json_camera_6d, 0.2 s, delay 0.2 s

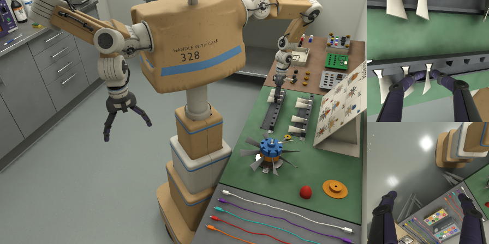R -182 27 1003, 8 77 63, 90 -32 28, 126, tips 0 -74 146, 0 74 147. L 511 -124 1667, -2 88 47, -42 42 -81, 14, tips 0 16 146, 0 -15 147. Base. Camera 1809, -8 -77 -63
{"right": {"position": [-0.182, 0.027, 1.003], "rotation": [-0.424, -0.551, 0.718, 0.902, -0.324, 0.284], "gripper": 0.126, "thumb": [0.000, -0.074, 0.146], "index": [0.000, 0.074, 0.147]}, "left": {"position": [0.511, -0.124, 1.667], "rotation": [0.908, 0.213, -0.361, -0.419, 0.416, -0.807], "gripper": 0.014, "thumb": [0.000, 0.016, 0.146], "index": [0.000, -0.015, 0.147]}, "base": [0.000, 0.000, 0.000]}

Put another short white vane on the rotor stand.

{"right": {"position": [-0.182, 0.027, 1.003], "rotation": [-0.424, -0.551, 0.718, 0.902, -0.324, 0.284], "gripper": 0.126, "thumb": [0.000, -0.074, 0.146], "index": [0.000, 0.074, 0.147]}, "left": {"position": [0.511, -0.124, 1.667], "rotation": [0.908, 0.214, -0.361, -0.419, 0.415, -0.808], "gripper": 0.003, "thumb": [0.000, 0.009, 0.146], "index": [0.000, -0.011, 0.147]}, "base": [0.000, 0.000, 0.000]}
